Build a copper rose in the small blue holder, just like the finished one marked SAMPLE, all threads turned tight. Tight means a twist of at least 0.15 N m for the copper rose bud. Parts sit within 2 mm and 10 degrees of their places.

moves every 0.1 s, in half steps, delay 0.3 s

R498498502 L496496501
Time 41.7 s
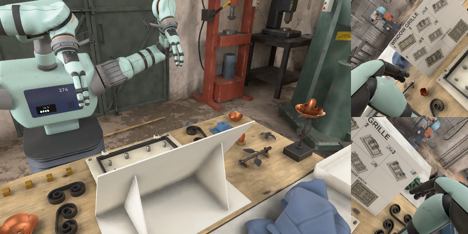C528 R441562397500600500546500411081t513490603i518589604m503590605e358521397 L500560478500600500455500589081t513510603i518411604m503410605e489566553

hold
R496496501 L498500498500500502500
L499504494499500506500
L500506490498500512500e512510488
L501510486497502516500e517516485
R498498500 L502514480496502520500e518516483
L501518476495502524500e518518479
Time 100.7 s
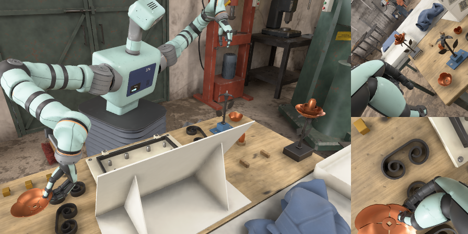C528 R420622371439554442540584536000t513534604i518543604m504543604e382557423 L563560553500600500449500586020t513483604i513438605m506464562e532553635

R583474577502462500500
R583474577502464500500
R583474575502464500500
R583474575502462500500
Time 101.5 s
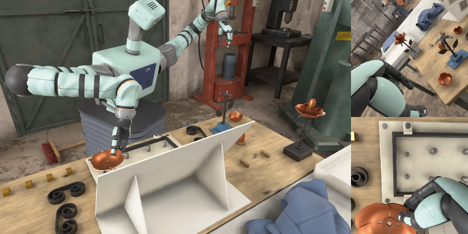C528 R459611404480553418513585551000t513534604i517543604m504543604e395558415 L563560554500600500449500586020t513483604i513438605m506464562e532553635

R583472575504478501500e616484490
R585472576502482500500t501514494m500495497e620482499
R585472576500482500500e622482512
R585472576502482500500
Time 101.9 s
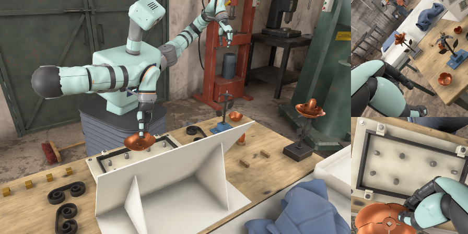C528 R478606420499553415501585553000t513534604i517543604m504543604e416557409 L563560554500600500449500586020t513483604i513438605m506464562e532553635

R585472576502482500500
R583474575502482500500
R583474573500482500500
R583472573500482500500 L496496501
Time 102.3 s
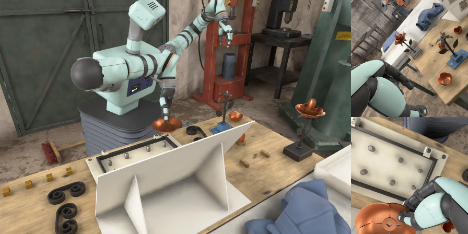C528 R498600437509554416494584553000t513534604i517543604m504543604e442552411 L564560554500600500449500586020t513483604i513438605m506464562e532553635

R583472575502482500500
R583472575502482500500
R583472573500480498500
R583472573500480498500i500494498
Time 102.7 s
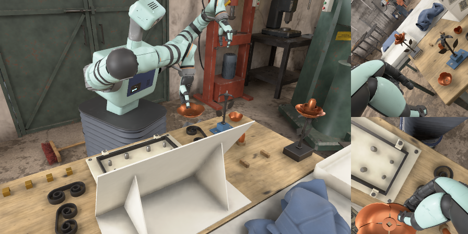C528 R517595453520553418487584552000t513534604i517543604m504543604e463548422 L563560554500600500449500586020t513483604i513438605m506464562e532553635

R583472573500482498500
R583474573500482498500
R582472571500482500500
R576472568500482500500
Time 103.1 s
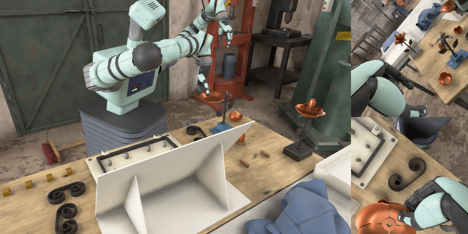C528 R537589470530554421480584550000t513534604i517544604m504543604e480546438 L563560554500600500449500586020t513483604i513438605m506464562e532553635

R571476563500482498500e544532590
R554482549500486498500
R535488531500490498500
R515490515
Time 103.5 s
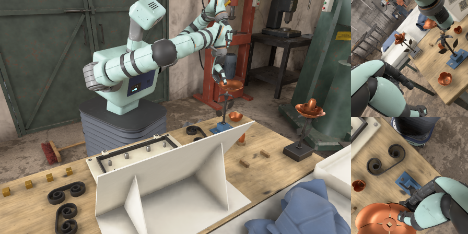C528 R555584486539554425474584547000t513534604i517544604m504543604e492548458 L563560554500600500449500586020t513483604i513438605m506464562e532553635

hold
R496496501
hold
hold
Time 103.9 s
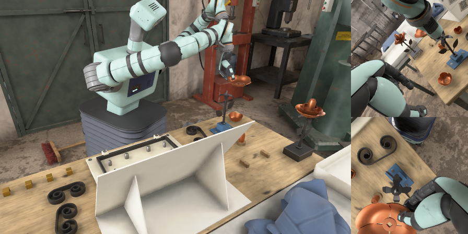C528 R562582492543554428472584546000t513534604i517544604m504543604e496552470 L563560554500600500449500586020t513483604i513438605m506464562e533553634

hold
R494496499
R494496497
hold
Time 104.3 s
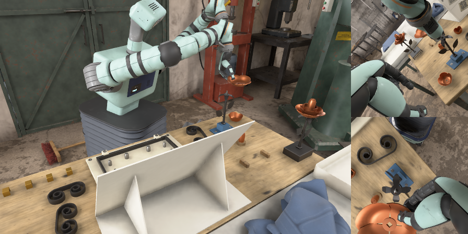C528 R562582492544554428472584546000t513534604i517544604m504543604e496552471 L563560554500600500449500586020t513483604i513438605m506464562e532553634

hold
hold
R489498502498498500500
R480502506496498501500
R471506511493500503500
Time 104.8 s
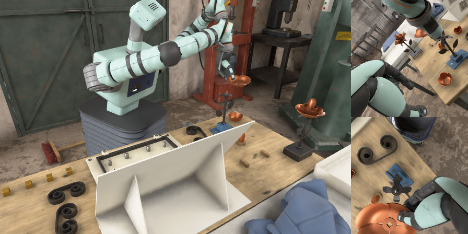C528 R562582492544554428472584546000t513534604i517544604m504543604e496552470 L563560554500600500449500586020t513483604i513438605m506464562e532553634

R465508513493498505500e500502498
R462510515493498505500
R467512514493498505500
R476514510
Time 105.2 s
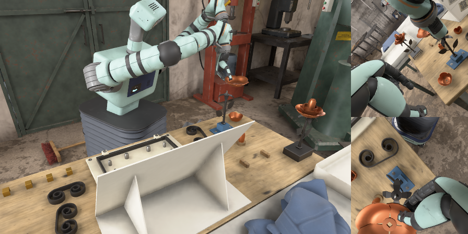C528 R559583493544552427471585543000t513534604i517544604m504543604e496551469 L563560554500600500449500586020t513483604i513438605m506464562e532553634

R487516506498500502500
R494518501
R494516499
R496516499
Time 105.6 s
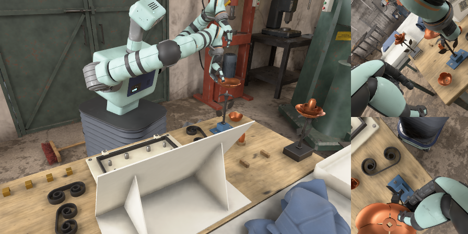C528 R553586496544550425467586539000t513534604i517544604m504543604e495550468 L563560554500600500449500586020t513483604i513438605m506464562e532553635

R496514499
R496512499
R496512499
R496508501
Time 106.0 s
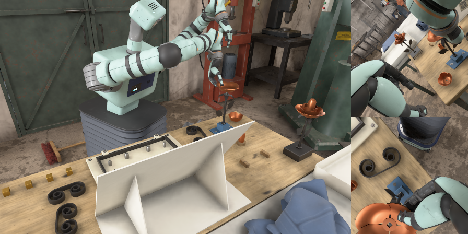C528 R552591496543550425467586538000t513534604i517544604m504543604e496553467 L563560554500600500449500586020t513483604i513438605m506464562e532553635

R498504502
R498500500
hold
hold
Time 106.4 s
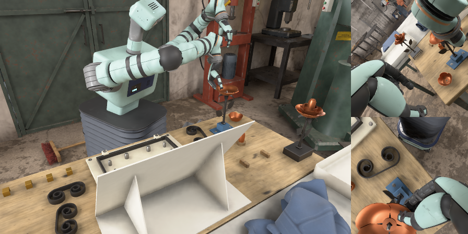C528 R552594496543550425467586538000t513534604i517544604m504543604e496554467 L563560554500600500449500586020t513483604i513438605m506464562e532553635

hold
Rt500514494 Lt500503501i500496501m499500504
Lt499511501i501487501m499497517
Lt500520501i503480501m498480536
Lt500523499i503479498m498453538
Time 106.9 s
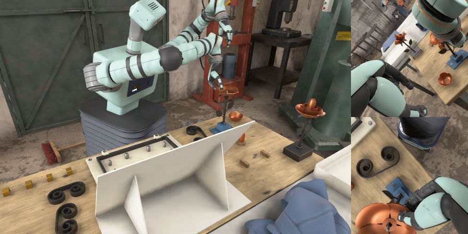C528 R552595496543550425467586538000t513534604i517544604m504543604e496555466 L563560554500600500449500586020t513483604i513438605m506464562e532553635

Lt500518497i504485497m499454526
Li503492498m500464509
Lm500483500
Lt500502500
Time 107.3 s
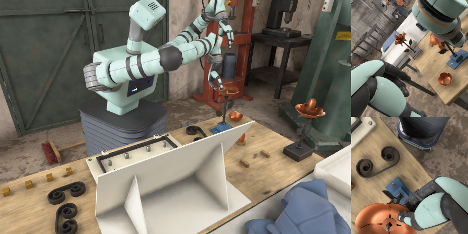C528 R552595496543550425467586538000t513534604i517544604m504543604e496555466 L563560554500600500449500586065t513504605i515416606m503437603e532553635

hold
hold
hold
hold
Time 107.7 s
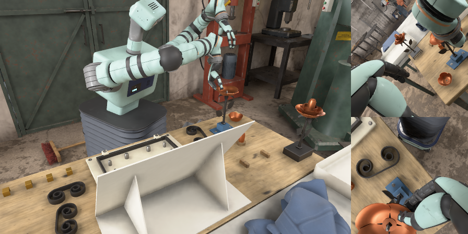C528 R552595496543550425467586538000t513534604i517544604m504543604e496555466 L563560554500600500449500586081t512511603i518411604m503411605e532553635

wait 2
Rt500507498i500497499m500498499
R496496501t501500500i500499500m500499500
Rt500499500i500501500m500501500
Rt500499500i500502500m500502500
Rt500499500i500503500m500503500
Rt500498500i500503500m500503500
